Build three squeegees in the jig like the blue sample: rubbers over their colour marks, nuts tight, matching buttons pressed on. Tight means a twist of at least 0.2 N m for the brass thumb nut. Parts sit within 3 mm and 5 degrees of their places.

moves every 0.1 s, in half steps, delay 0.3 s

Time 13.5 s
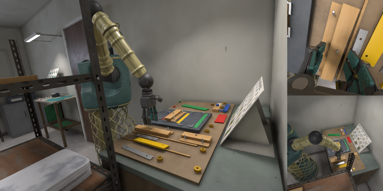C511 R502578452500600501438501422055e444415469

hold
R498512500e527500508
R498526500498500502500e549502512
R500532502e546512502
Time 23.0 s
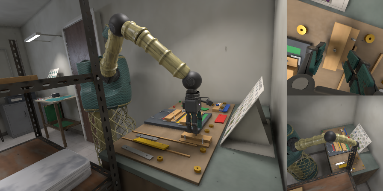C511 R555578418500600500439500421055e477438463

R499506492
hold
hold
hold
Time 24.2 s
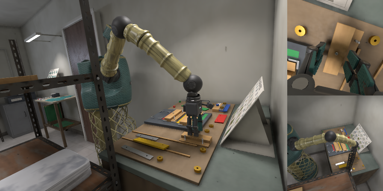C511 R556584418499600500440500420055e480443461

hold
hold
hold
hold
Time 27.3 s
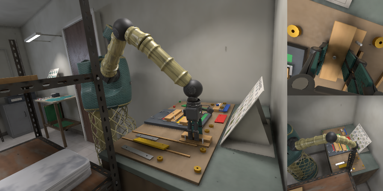C511 R556587418500600501440500420045e480445460

R488402531500486500500e458436521
R473420568500468502500e450432524
R462448599498454502500e448436524
R455476614500448500500
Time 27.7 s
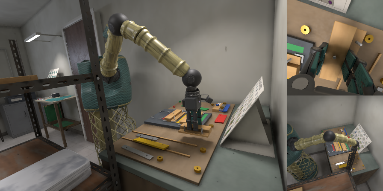C511 R555570421500600501444501417045e473434463

R453494618502444500500
R451500618502442502500
R451500620500442502500e469470514
R452500624500442500500e471474514
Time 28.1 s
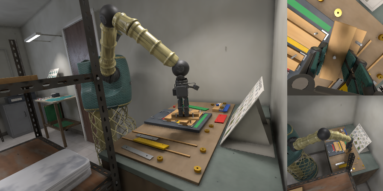C511 R546563444501600500478500402045e462422468

R452498622502442500500e475474516
R451498620502442502500e481478518
R453500620502444502500e487480517
R453500620502444500500e493480519
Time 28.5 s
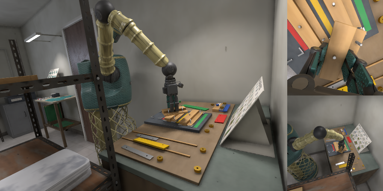C511 R536564470500600500522500403045e456415473

R451500620502442500500e502480522
R451504620500442500500e512484523
R460526601500452500500e538494525
R473558566502470502500
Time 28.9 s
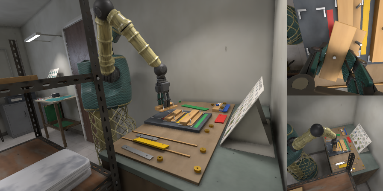C511 R525564500500600500566500425045e456409478

R489572535502484502500
R497562512
R498536504
R496512502
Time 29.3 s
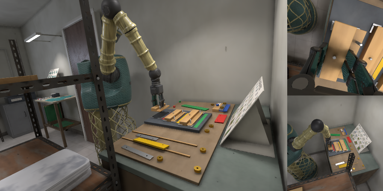C511 R520574512500600500580500439045e470410485

hold
hold
hold
hold
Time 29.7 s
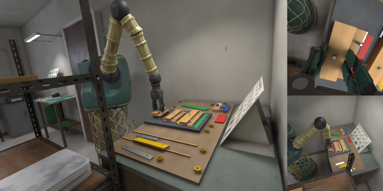C511 R520579512500600500580500440045e477411488

R502498494490500495500e523484540
R501498490479500492500e547470583
R502500496484500495500
R500506504
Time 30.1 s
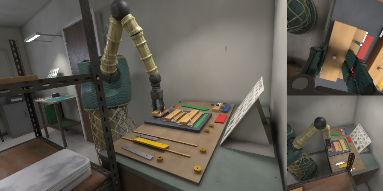C511 R520579511501600498580497440045e479410491

R500508502
R502504500
R502502502506500496500
R498504502509500491500
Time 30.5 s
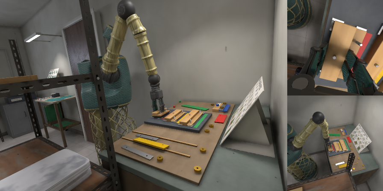C511 R520580511503599490580492440045e486408500

R494504502507498493500
R494500504
R498500504502500504500
R500500502505500508500e506502504
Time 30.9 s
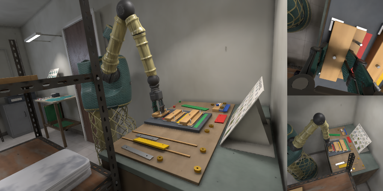C511 R520581511507600495580491440045e484409496

R502502500505500510500
R502504500507500511500e475528440
R502506500507500509500e487522461
R502508500
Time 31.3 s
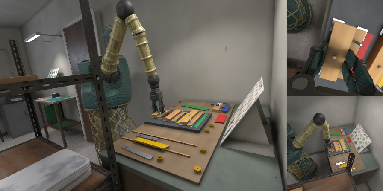C511 R520581511503600498580496440045e483410494

Re517500515
hold
hold
R498498498500500500500
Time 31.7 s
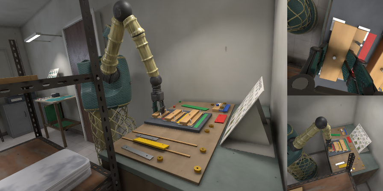C511 R520582511498600500580501440045e482412490

hold
hold
hold
R500500500500500500515
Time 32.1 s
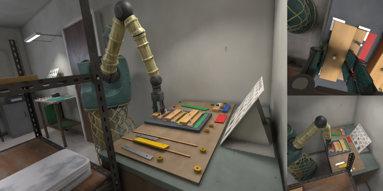C511 R520582511498600500579501439045e482412490

hold
hold
hold
R500498502
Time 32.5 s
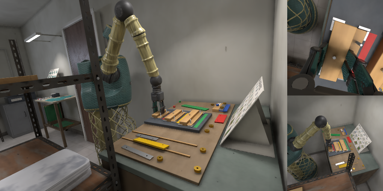C511 R520582511498600500579501439058e482412490

R500482502502500498500
R502460502
R516438495
R539426485
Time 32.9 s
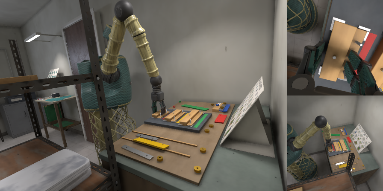C511 R520581511499600501579501439060e480411489

R576446472e456518453
R605480460e509542457
R621500454e541552465
R625502454500498500500e550552474
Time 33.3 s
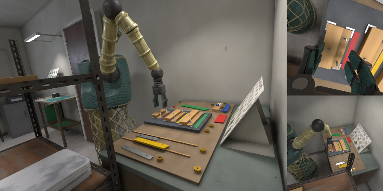C511 R529567507500600501580501439060e465411481

R621498454e555550482
R619498454498500498500e557550487
R623500454e562550493
R625502454e564552497
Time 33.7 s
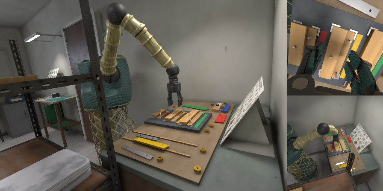C511 R555567496498600502580502440060e475422474

R623502454e566552503
R621500454e569554509
R623500454e569558513
R621502456e572562516
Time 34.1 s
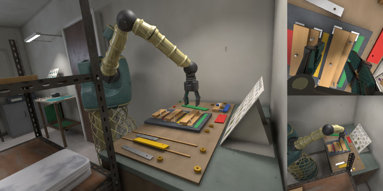C511 R582567486498600501580502440060e489434473

R605522462
R584544469
R551552482
R520548494
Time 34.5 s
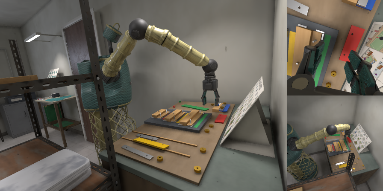C511 R607569476498600501580502440060e505448476

R504528502
R500508502
hold
hold
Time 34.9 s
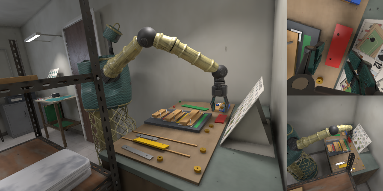C511 R614578473499600501580502440060e512456478

R502516500
R506534498
R508544497
R508544499
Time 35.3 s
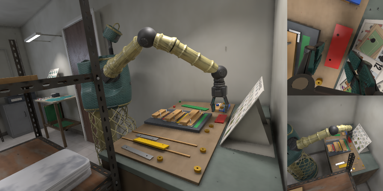C511 R614579473499600501580501440060e512457478

R502538500
R500526500
R498514502
hold
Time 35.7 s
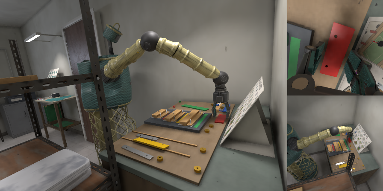C511 R615589472499600501580501440060e516463479

hold
hold
R500498500
hold
R500498502
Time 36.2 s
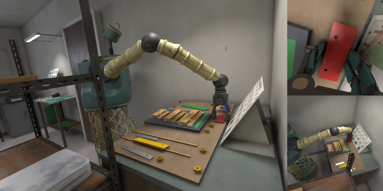C511 R615591472499600501580501440060e517464479

R500496502
hold
hold
hold
R500500500500500500460
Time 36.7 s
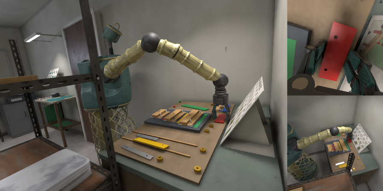C511 R615591472499600501580501440060e517464479

R500500502498500500460
R500498502498500500460
R500500502500500500490
R500500500500500500490
R498498500500500500490
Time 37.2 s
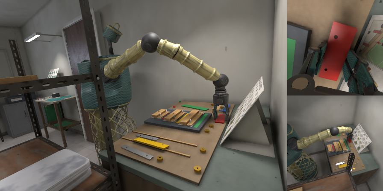C511 R615591472499600500580501440050e517463479

R498488502e494496494
R500466502e487486493
R498438502
R494410502
